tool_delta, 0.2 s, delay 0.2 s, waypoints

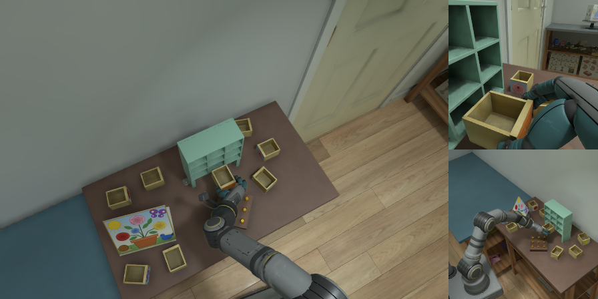R 31 988 323, -32 73 60, 89 0 47, 48, tips 14 8 104, 20 69 106, 6 69 105. Base. Camera 1098, 2 91 41, 100 -2 0

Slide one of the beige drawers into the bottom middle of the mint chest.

R520500517501500499486t502522496i499488499m500489498
